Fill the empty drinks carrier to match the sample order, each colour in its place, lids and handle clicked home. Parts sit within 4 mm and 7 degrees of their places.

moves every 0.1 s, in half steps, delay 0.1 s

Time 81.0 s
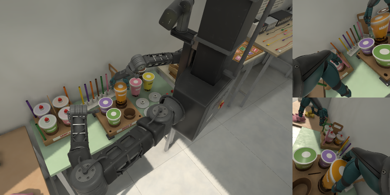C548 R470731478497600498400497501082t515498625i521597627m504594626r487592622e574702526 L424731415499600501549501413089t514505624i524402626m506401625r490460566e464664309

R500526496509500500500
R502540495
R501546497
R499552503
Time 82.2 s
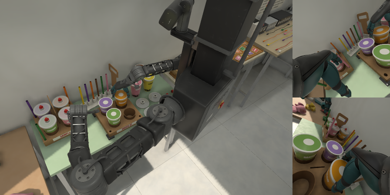C548 R469749478497600501400497501082t515498625i521597627m504594626r487592622e576709523 L424731415499600501549501413089t514505624i524402626m506401625r490460566e464664309

hold
R500502500
R498508501
R497512499
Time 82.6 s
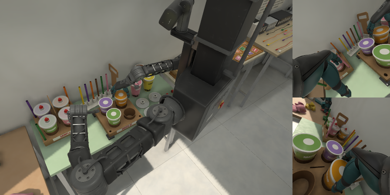C548 R469750478497600502400497501082t515498625i521597627m504594626r487592622e576709523 L424731415499600501549501413089t514505624i524402626m506401625r490460566e464664309

R497510499
hold
R500502500t499525501i499487502m501488499
Rt500508501i500496501m500496500r500499500
Rt500499500i500501500m500501500r500501500
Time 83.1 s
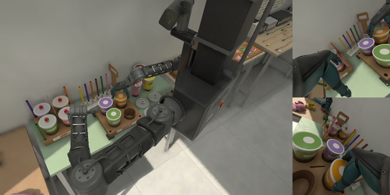C548 R469752478497600502400497501084t515497625i521598626m503595626r487592622e576710522 L423731415499600501549501413089t514505624i524402626m506401625r490460566e464664309

Rt500497500i500503499m500503500r500504500
Rt500496500i500503499m500505500r500505500
Rt500494499i500504499m500512500r500512500
Rt501494498i500504499m500509500r500511500
Ri500503499r500507499
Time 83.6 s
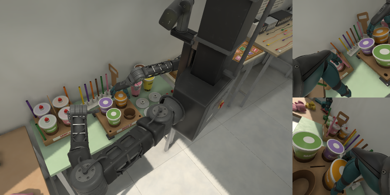C548 R469752478497600502400497501096t515491624i521603625m503604626r487602623e576710522 L423731415499600501549501413089t514505624i524402626m506401625r490460566e464664309

Rt500498499
hold
Rr500501500
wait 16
R499482498e496488506
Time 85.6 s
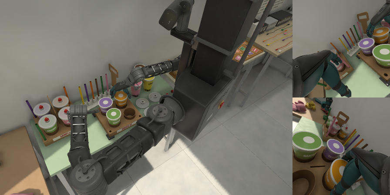C548 R469752478497600502400497501096t515488623i521604625m503606626r487607622e576710522 L423731415499600501549501413089t514505624i524402626m506401625r490460566e464664309

R504462503
R523454520
R548462538
R568476555499500498500
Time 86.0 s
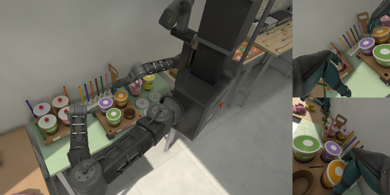C548 R472745480497600502400497501096t515488623i521604625m503607626r487607622e577707524 L423731415499600501549501413089t514505624i524402626m506401625r490460566e464664309

R574490566
R568496578
R558496585499500498500e581464528
R542496593e566460525
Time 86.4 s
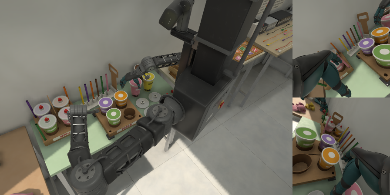C548 R486743495498600502400498501096t515488623i521604625m503606626r487607622e594702531 L424731415499600501549501413089t514505624i524402626m506401625r490460566e464664309

R532496594499500498500
R523498576
R514496551
R506498526
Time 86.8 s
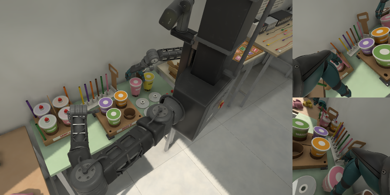C548 R492742512499600501400499501096t515488623i521604625m503606626r487607622e605695536 L424731415499600501549501413089t514505624i524402626m506401625r490460566e464664309

hold
hold
hold
R497514499
R497528499497500499500
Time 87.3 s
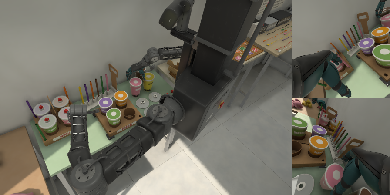C548 R492742514499600501400499501096t515488623i521604625m503606626r487607622e607694536 L423731415499600501549501413089t514505624i524402626m506401625r490460566e464664309

R499540498
R500542500
R500538500
R500528500
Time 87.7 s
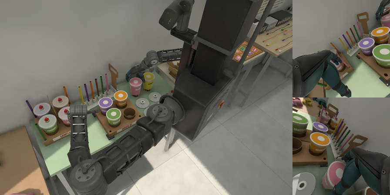C548 R492749514499600500400499501096t515488623i521604625m503606626r487607622e606697535 L423731415499600501549501413089t514505624i524402626m506401625r490460566e464664309

R500518500
hold
R500500500
Rt500511502i500495501m501495500r500495500
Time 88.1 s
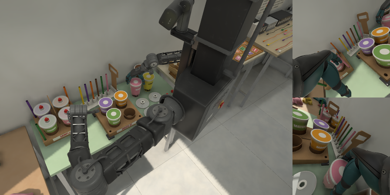C548 R492753514499600500400499501096t515488623i521604625m503606626r487607622e606699534 L423731415499600501549501413089t514505624i524402626m506401625r490460566e464664309

Ri500495501
Rt500510501i500502499r500496500
Rt500502501i500504499m500496500r500496500
Rr500496500
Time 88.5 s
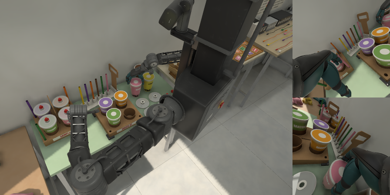C548 R492753513499600500400499501091t515494624i521600626m504602626r487602622e606699534 L423731415499600501549501413089t514505624i524402626m506401625r490460566e464664309

Rm500496499r500496500
Rt500501500m500496500r500496500
Rt500501500m500495500r500495500
Rm500495500r500495500
Rm500495500r500495500
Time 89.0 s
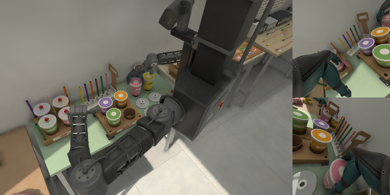C548 R492753514499600500400499501090t515494624i521603625m504595625r487594622e606699534 L424731415499600501549501413089t514505624i524402626m506401625r490460566e464664309

Rt500509501i500496501m500499500r500501500
Rt500524502i500489503m500495500
Rt501537500i500482504m500491500
Rt501537499i499481503m500487499
Rt501536498i499480503m500485499r500499500
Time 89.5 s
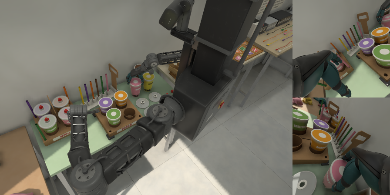C548 R492753513499600500400499501083t516500625i521600626m504596626r487595622e606699534 L424731415499600501549501413089t514505624i524402626m506401625r490460566e464664309

hold
R500500500
R500494500r501494500
R498486501
R498486501
Rt500535498r500498500
hold
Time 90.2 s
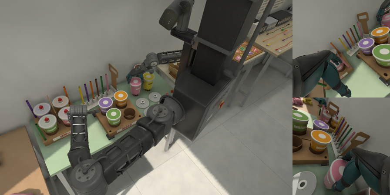C548 R492752513499600500400499501082t516500625i521599626m503595625r487593622e607698534 L424731415499600501549501413089t514505624i524402626m506401625r490460566e464664309

R498492501
hold
R498490501
R500478500
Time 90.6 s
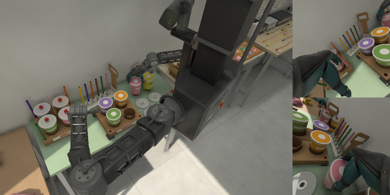C548 R492751514499600500400499501082t516500625i521599626m503596625r487593621e607698534 L424731415499600501549501413089t514505624i524402626m506401625r490460566e464664309

R501458497
R508442476
R519440448
R530450422
